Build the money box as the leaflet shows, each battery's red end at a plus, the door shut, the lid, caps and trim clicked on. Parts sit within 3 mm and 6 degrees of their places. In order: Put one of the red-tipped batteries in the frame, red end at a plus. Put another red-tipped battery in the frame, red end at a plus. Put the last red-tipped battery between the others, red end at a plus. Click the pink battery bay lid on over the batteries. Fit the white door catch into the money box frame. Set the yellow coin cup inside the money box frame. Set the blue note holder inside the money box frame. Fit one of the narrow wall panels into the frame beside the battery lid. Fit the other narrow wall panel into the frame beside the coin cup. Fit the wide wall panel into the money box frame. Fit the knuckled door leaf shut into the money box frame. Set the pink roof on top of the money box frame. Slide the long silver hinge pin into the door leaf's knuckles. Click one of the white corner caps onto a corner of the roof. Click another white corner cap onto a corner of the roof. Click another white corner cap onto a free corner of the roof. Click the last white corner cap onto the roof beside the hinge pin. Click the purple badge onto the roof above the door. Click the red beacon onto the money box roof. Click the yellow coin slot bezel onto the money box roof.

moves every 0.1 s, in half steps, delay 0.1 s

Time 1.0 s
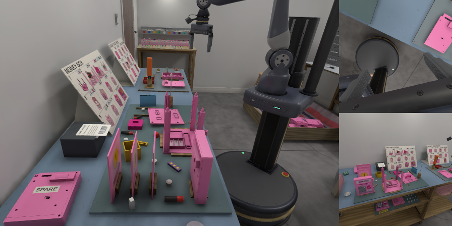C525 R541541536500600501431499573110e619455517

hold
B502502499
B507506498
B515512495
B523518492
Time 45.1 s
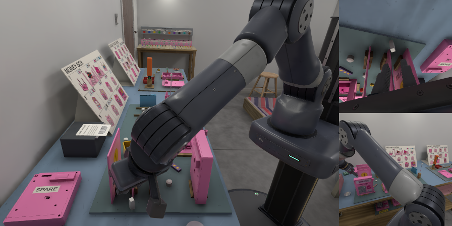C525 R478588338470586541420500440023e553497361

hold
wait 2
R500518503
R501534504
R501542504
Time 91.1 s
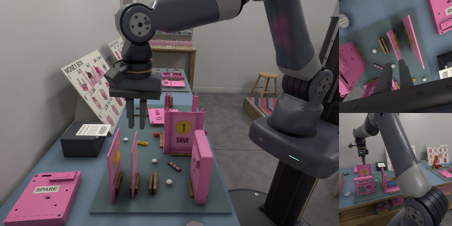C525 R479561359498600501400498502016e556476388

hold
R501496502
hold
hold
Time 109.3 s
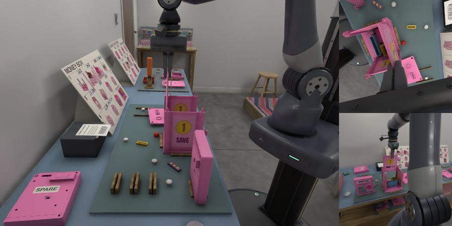C525 R498548417500600501400500497002e577460413

R500580500
R500576500
R501568502
R503550500
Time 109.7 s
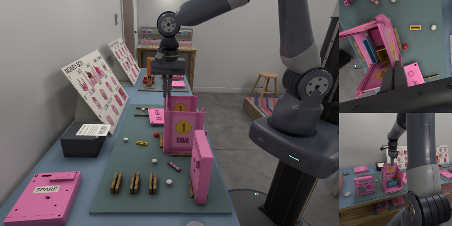C525 R498565417500600501400500497002e570463413

R501532502
R501514502
hold
hold
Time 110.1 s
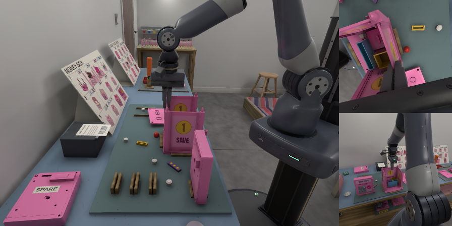C525 R498573417500600501400500497002e567465413

R501500502500500500511
hold
R502500499
hold
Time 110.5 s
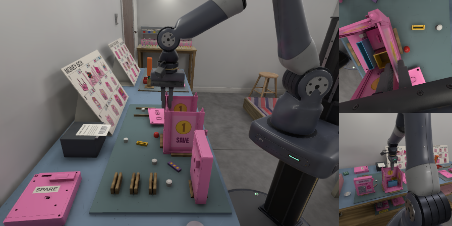C525 R498573417500600501400500497013e567465413

hold
hold
R501474502500500500503
R502450499
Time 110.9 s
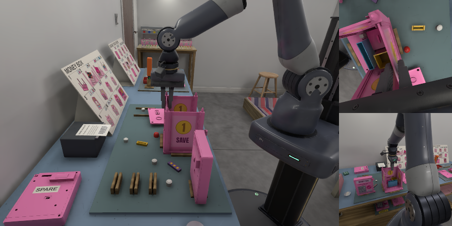C525 R499573417500600501400500497013e567465413

R508436481
R517434459500500500528
R526458435
R531486416
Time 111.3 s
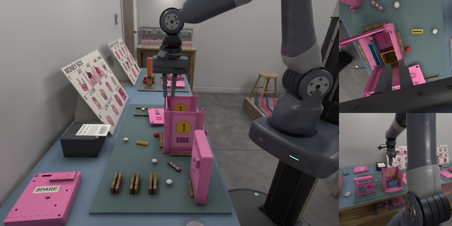C525 R501560411499600501400499497020e574461412

R535502408
R538504408
R538504408
R536504409
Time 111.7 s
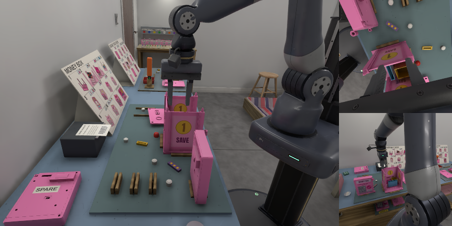C525 R508560391499600501400500497041e580459405

R535504408
R535504410
R535504410
R534504413
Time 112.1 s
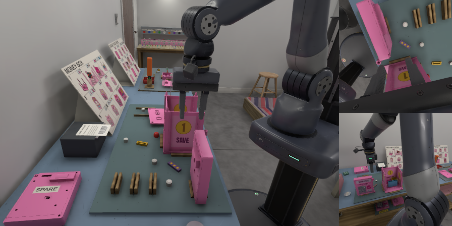C525 R516561371499600501400499497041e583458399

R526502432
R519500453
R510500477
hold
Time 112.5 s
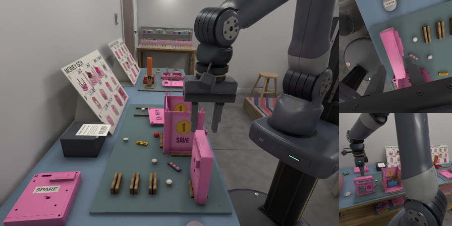C525 R521562357499600501400499497041e583459394

hold
hold
hold
hold
R500514503
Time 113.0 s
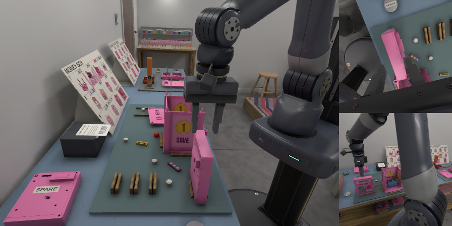C525 R521562357499600501400499497041e584459393

R500530500
R500538500
R501536502
R501532502
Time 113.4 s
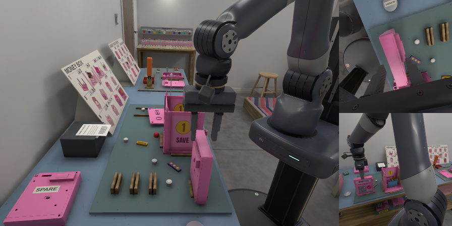C525 R521568357500600501400500497041e581460392

R501526502
R501514502
hold
hold
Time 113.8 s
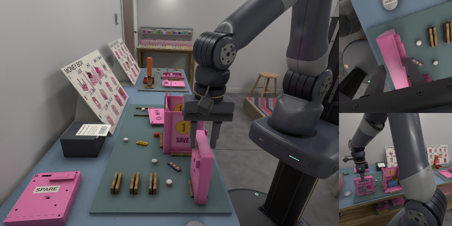C525 R521573357499600501400500497041e579462390

R501500502500500500478
hold
hold
R500498500
hold
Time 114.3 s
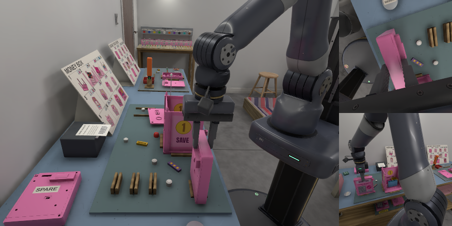C525 R521573357500600501400500497027e578462390

hold
hold
R500498503500500500490
hold
R501498502
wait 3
R501472502
R500442500
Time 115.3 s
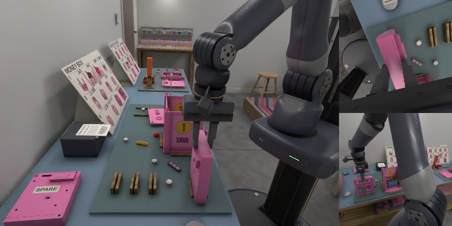C525 R521573357500600501400500497026e578462390

R498414501
R500400503
R501394504
R502394509
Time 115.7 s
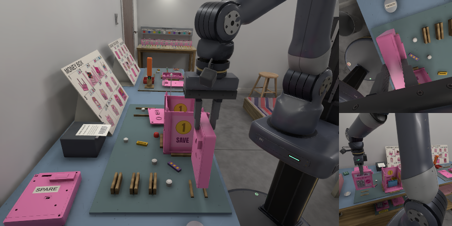C525 R521556357500600501400500497026e585458395

R501400524
R503408543
R505426566
R507440585
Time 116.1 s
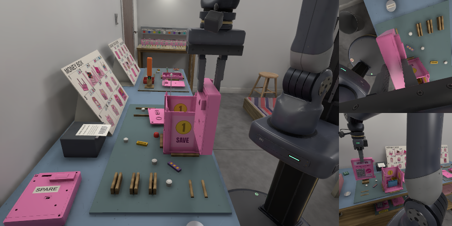C525 R521535362500600501400500498026e593455401

R507458595
R508468600
R508472602
R508472602
